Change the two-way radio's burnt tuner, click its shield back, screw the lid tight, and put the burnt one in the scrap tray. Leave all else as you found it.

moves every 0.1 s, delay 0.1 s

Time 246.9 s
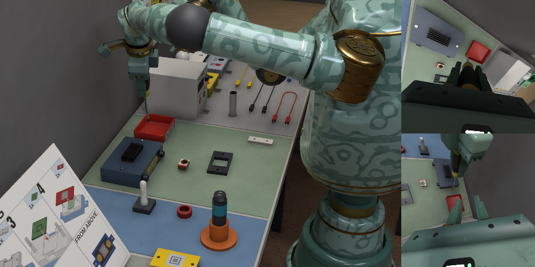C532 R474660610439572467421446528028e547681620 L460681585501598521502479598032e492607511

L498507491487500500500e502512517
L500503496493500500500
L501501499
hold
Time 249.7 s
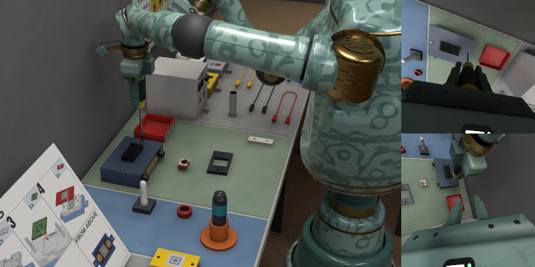C532 R474660610439572467421446528028e547681620 L457688585500600500527501596032e494617524

L500506501500536500500
L501506501500537500500
L501506501500537500500
L501506501500538500500
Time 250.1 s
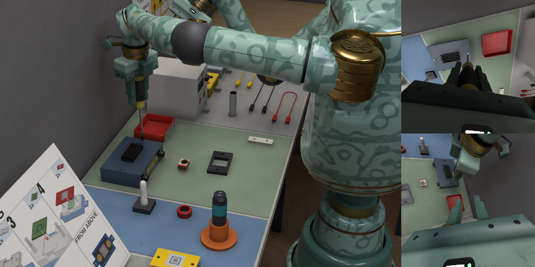C532 R474660610439572467421446528028e547681620 L457688585500600500571500571032e493621524

L501506501500538500500
L502506500500533501500
L501506500500523501500
L500506499500517500500
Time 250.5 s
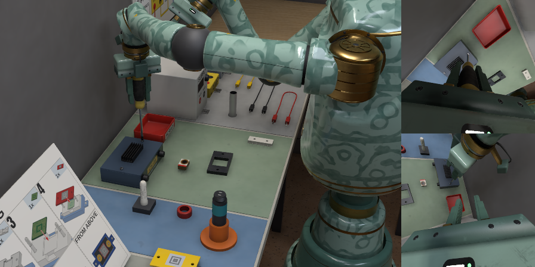C532 R474660610439572467421446528028e547681620 L458688586500600500596500529032e493623523

L500506499500515500500
L500506499500514500500
L500506500499514500500
L500507500499514500500
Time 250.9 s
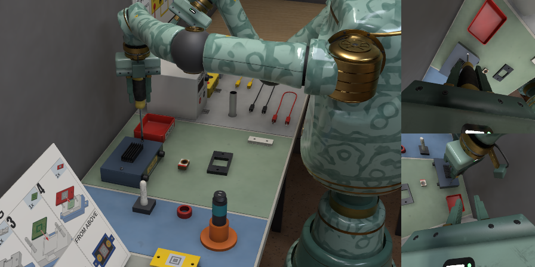C532 R474660610439572467421446528028e547681620 L458688586500600500599500511032e493624522

L501506499500514501500
L501506499500515501500
L499500500500500500500
L499500500
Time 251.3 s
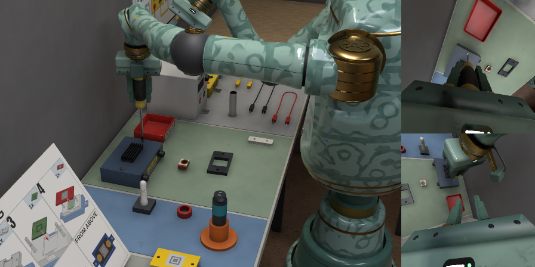C532 R474660610439572467421446528028e547681620 L459688586500600500600500493032e493625522

hold
hold
hold
hold
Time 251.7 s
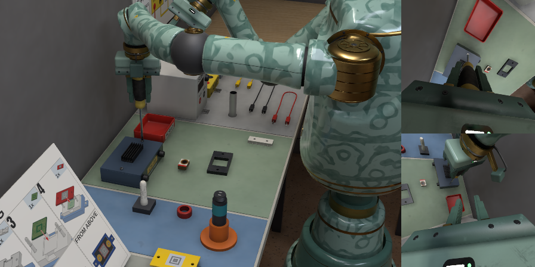C532 R474660610439572467421446528028e547681620 L459688586500600500600500497032e493625523

L500499500
L500497500
L499493499500499500500
L499488496500497500500
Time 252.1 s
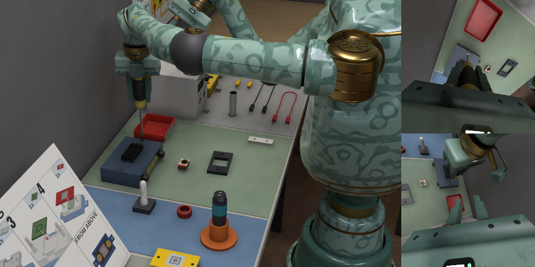C532 R474660610439572467421446528028e547681620 L459688586500600500600500497032e493625523

L498483490500492500500
L496480482500486500500
L492480471500478500500
L490484462500473500500
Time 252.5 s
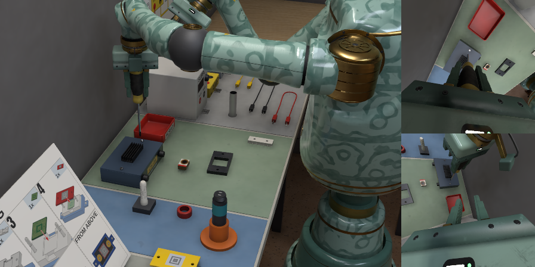C532 R474660610439572467421446528028e547681620 L457681582500600500600500509032e492621518

L489493456500469500500
L489502455500469500500
L489509460500471500500e499496468
L491514467500475500500e500500475
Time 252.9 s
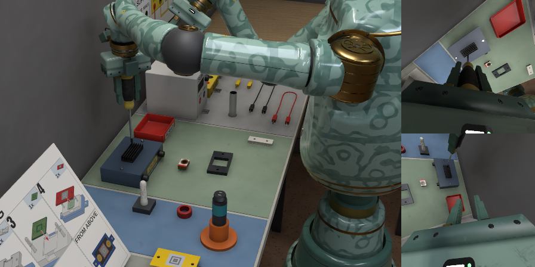C532 R474660610439572467421446528028e547681620 L452678565500600500587500549032e490616503

L495513478500483500500e499502486
L497510486500489500500
L499505494
hold
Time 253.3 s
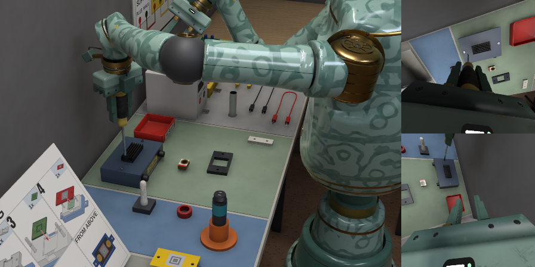C532 R474660610439572467421446528028e547681620 L449683555500600500572500570032e490617495

hold
hold
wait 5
L498500499
L493501498500500499500
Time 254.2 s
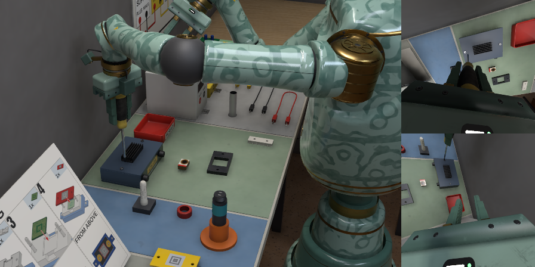C532 R474660610439572467421446528028e547681620 L449684554500600500570500572032e490617495

L491502497
L491504497
L494505498
L497506499
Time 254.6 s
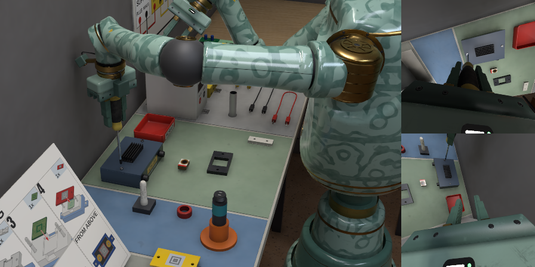C532 R473660610439572467421446528028e547681620 L446685554501600500570499572032e489619496

L499505500
L500503500
L500501500
hold
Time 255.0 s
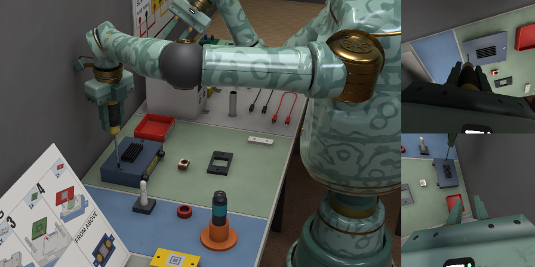C532 R474660610439572467421446528028e547681620 L445688553501600500570499572032e489620497

hold
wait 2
L501501500500504500500
L502503501500511500500
L502506502500517500500
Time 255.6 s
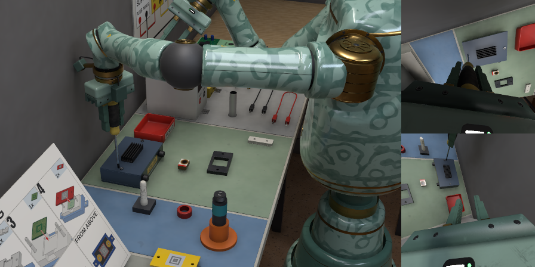C532 R474660610439572467421446528028e547681620 L445688553500600500571500570032e489621497

L503507502500519500500
L502507503500519499500
L503507503500519499500
L504507502501520499500
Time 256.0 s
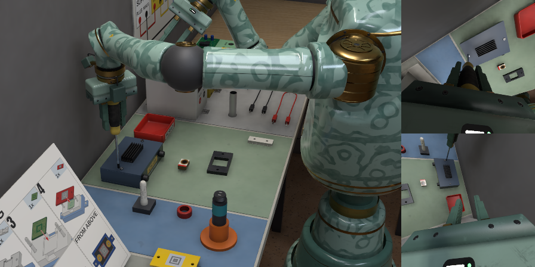C532 R474660610439572467421446528028e547681620 L445688554500600499586501550032e489622498

L504506501502520499500
L503506501502519498500
L504507502501519498500
L506507502501519499500
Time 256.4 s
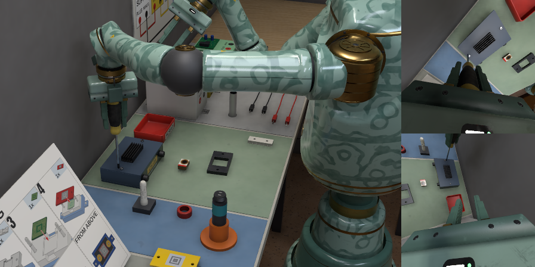C532 R474660610439572467421446528028e547681620 L446688554499600499597501524032e489624497

L505507503501520498500
L505507503501520497500
L505507502501519497500
L506507500502519498500
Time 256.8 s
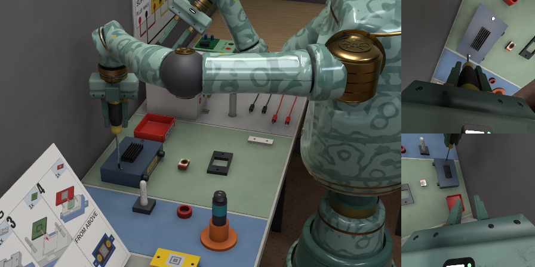C532 R474660610439572467421446528028e547681620 L447688555499600498600501496032e489625497

L506507500502520498500
L506507501501520497500
L506507501500519497500
L506507500501519497500
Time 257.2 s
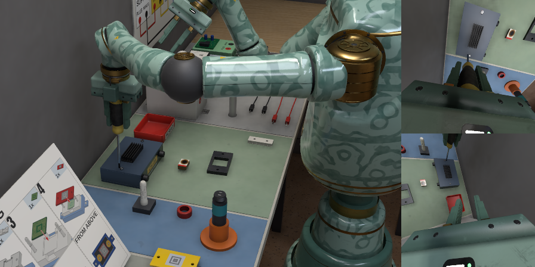C532 R474660610439572467421446528028e547681620 L448688555498600499595502469032e489627495

L506507499501520497500
L506507498501520497500
L505507499500519497500
L506507498500519497500
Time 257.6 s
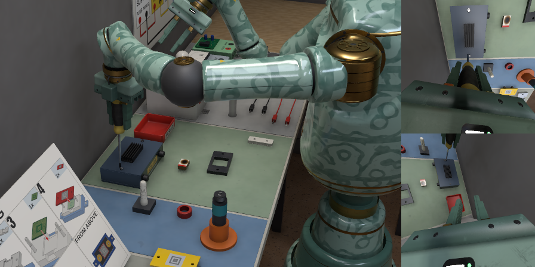C532 R474660610439572467421446528028e547681620 L449688555498600500583502444032e490628494

L506507498500519497500
L505508497500520496500
L505508498499520496500
L504508497499519496500
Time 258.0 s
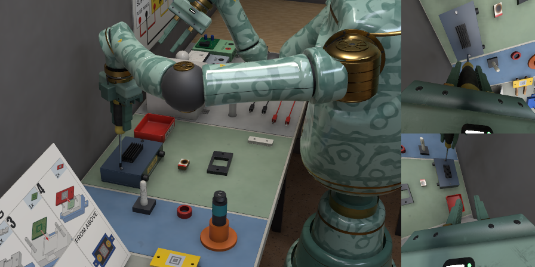C532 R474660610439572467421446528028e547681620 L450688554497600501564502423032e490630492

L506508497499519497500
L505508496499519497500
L505508495499520497500
L504508496498520496500
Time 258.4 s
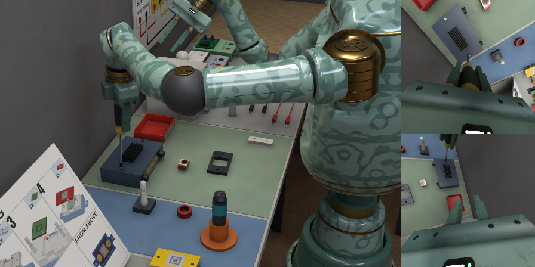C532 R474660610439572467421446528028e547681620 L451688554497600501541502409032e490632491

L504507496498519496500
L505508495498519497500
L505508495498520497500
L505508494498520497500
